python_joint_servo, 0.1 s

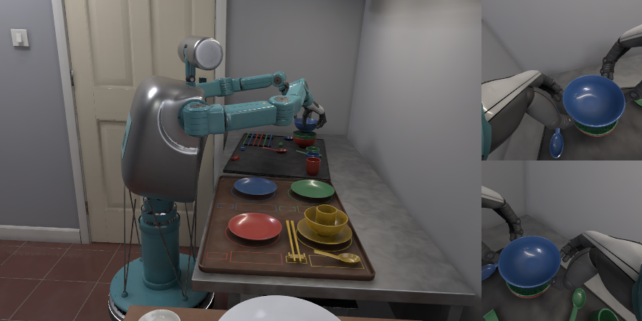R joints 109 3 -81 60 62 -68 79, 707 56 137, 4 39 -92, 98 -19 -4, 44, tips 12 17 124, 21 77 125, 4 76 125. L joints 106 36 -77 71 81 -62 45, 717 171 138, -4 -38 -92, -100 0 4, 45, tips 13 -18 124, 21 -78 125, 4 -77 125. Torso joints 156. Base. Camera -132 -1447 553, 30 89 -34, 95 -31 3
right.servo_j([1.905, 0.058, -1.422, 1.056, 1.077, -1.185, 1.386])
right.gripper.move(0.044)
right.move_thumb(0.012, 0.017, 0.124)
right.move_index(0.021, 0.077, 0.125)
right.move_middle(0.004, 0.076, 0.125)
left.servo_j([1.857, 0.621, -1.350, 1.246, 1.407, -1.086, 0.777])
left.gripper.move(0.045)
left.move_thumb(0.013, -0.018, 0.124)
left.move_index(0.021, -0.078, 0.125)
left.move_middle(0.004, -0.077, 0.125)
torso.move(0.156)
base.move(0.000, 0.000, 0.000)

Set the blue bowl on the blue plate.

right.servo_j([1.938, 0.040, -1.404, 1.026, 1.105, -1.207, 1.361])
right.gripper.move(0.043)
right.move_thumb(0.016, 0.019, 0.124)
left.servo_j([1.891, 0.604, -1.339, 1.220, 1.429, -1.122, 0.764])
left.gripper.move(0.043)
left.move_thumb(0.015, -0.019, 0.124)
left.move_index(0.022, -0.076, 0.125)
